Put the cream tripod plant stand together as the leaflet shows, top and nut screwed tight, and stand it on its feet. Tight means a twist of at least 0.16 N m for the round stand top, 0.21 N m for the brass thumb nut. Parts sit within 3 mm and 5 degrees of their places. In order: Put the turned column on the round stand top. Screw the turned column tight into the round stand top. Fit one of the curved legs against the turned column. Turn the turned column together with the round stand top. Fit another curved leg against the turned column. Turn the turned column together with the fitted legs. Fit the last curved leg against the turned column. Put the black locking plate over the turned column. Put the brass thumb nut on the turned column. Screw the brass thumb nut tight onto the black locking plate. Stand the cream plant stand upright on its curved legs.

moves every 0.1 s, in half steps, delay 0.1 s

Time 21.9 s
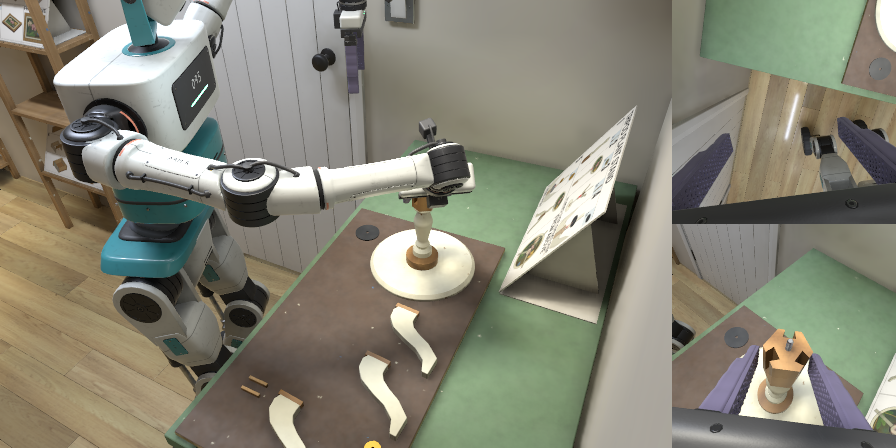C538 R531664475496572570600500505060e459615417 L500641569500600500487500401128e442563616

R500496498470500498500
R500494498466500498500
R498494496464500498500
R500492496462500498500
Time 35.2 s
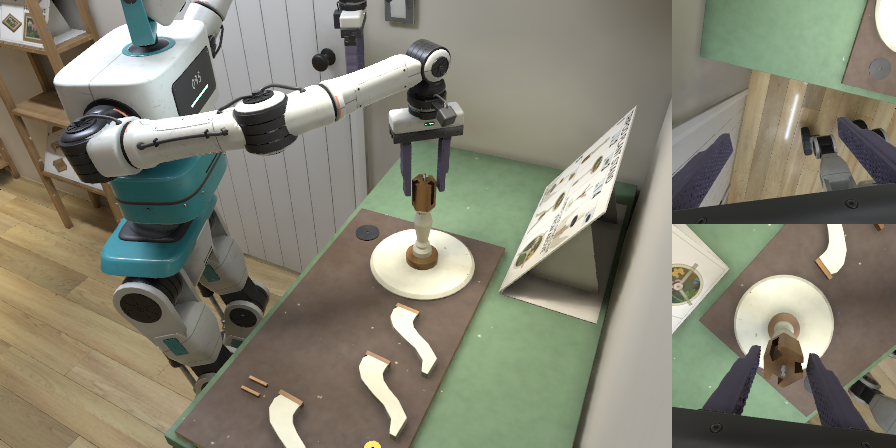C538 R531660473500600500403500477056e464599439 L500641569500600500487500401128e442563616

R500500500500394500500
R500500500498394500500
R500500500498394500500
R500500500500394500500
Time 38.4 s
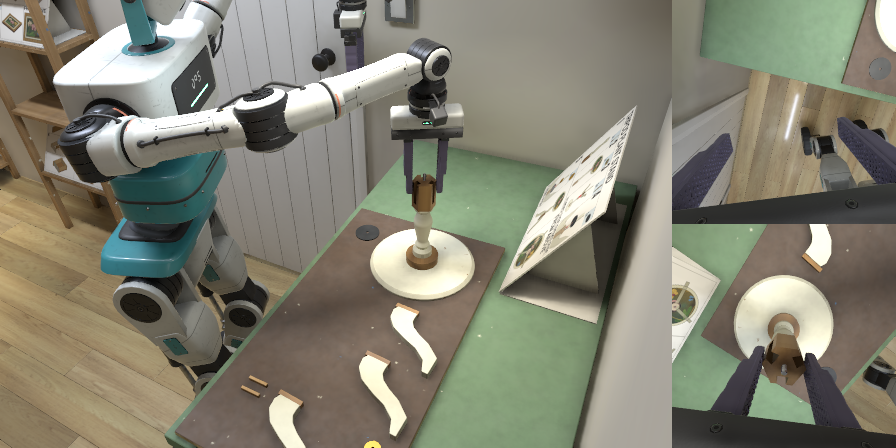C538 R531660474500600500400500505047e464598440 L500641569500600500487500401128e442563616

R498506500500606500500
R498506500500604498500
R498506500500604500500
R498506500500606500500e500496500
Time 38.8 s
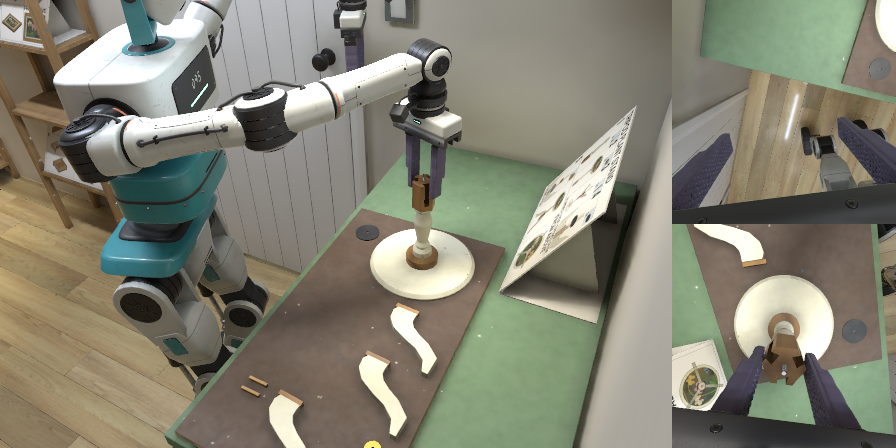C538 R531660474500600500444500583047e464598439 L500641569500600500487500401128e442563616

R498506500500606500500
R498506500500604500500
R498506500500604500500
R498506500500606500500
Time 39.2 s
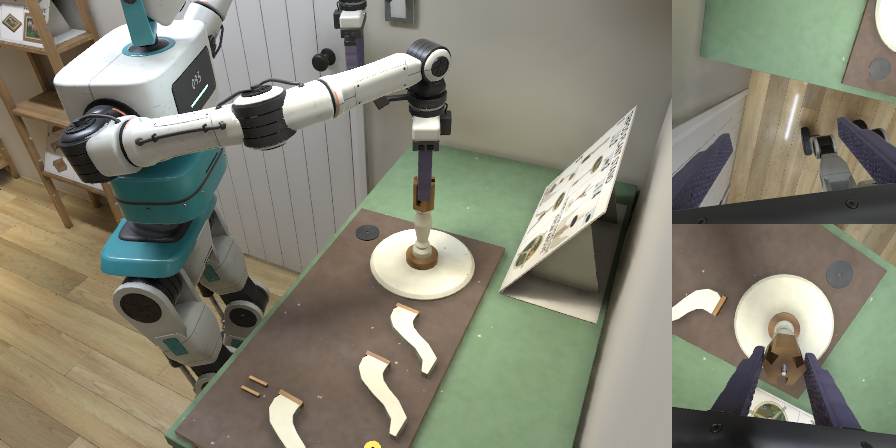C538 R531660473500600500513500599047e464597439 L500641569500600500487500401128e442563616

R498506502500606500500
R500506502502604500500
R500506500502604500500
R500506500500606500500e498494500
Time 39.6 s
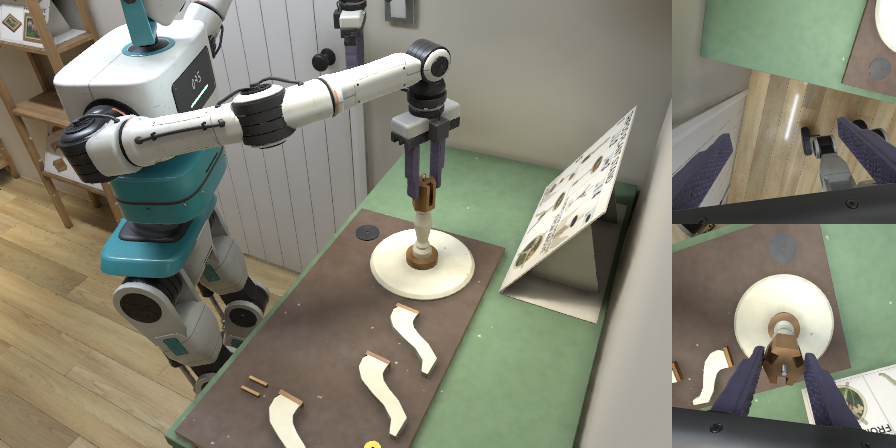C538 R531660473500600500587500550047e464596440 L500641569500600500487500401128e442563616

R500506502500606500500
R500506502500604500500
R500506500500604500500
R500506500500598500510
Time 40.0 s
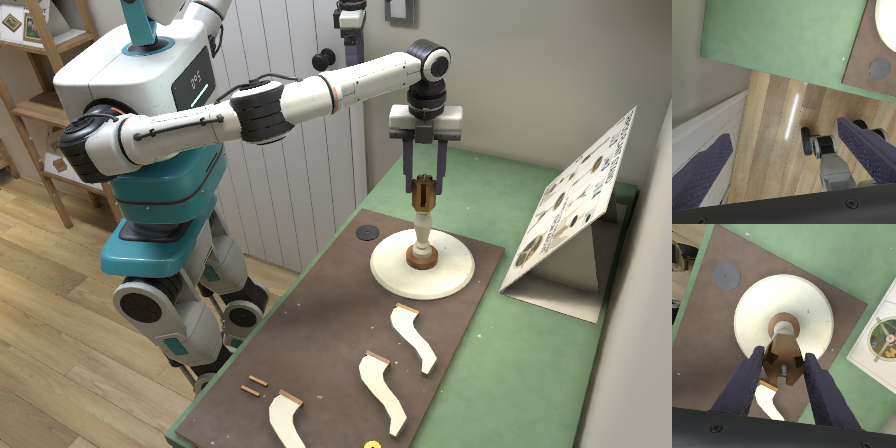C538 R531660473500600500595500470047e463595440 L500641569500600500487500401128e442563616

R500506500500560500509
hold
R500506500500502500500
R500502500500492498500
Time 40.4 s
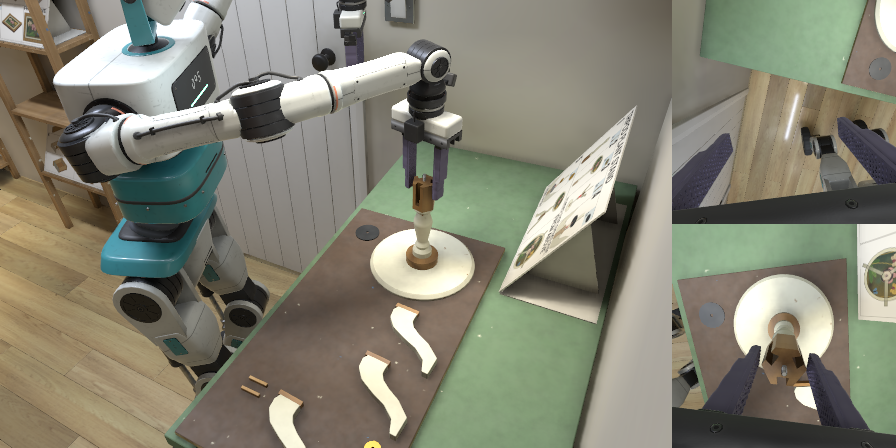C538 R531661473500600500571500430057e463594440 L500641569500600500487500401128e442563616

R500500500500454500500
R500498500500412500500
R500500502500396500500
R500500500500394500500
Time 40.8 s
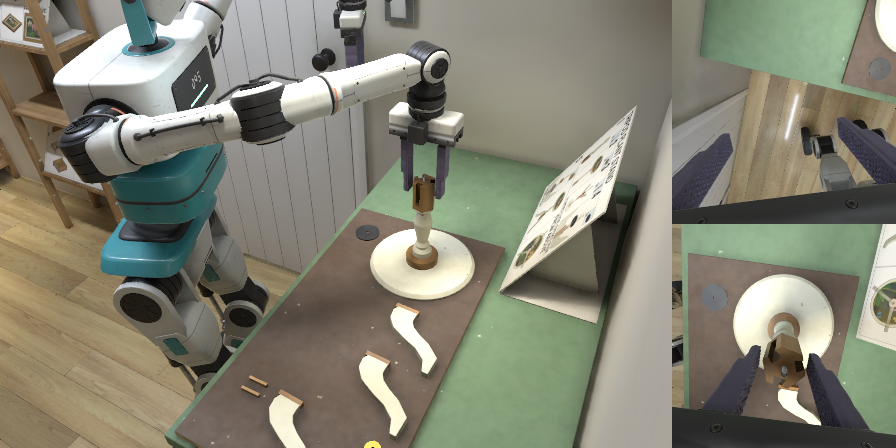C538 R531661474500600500591500459056e463595440 L500641569500600500487500401128e442563616

R500500500500394500500
R500500500500394500500
R500500500500394500500
R500500500500394500500
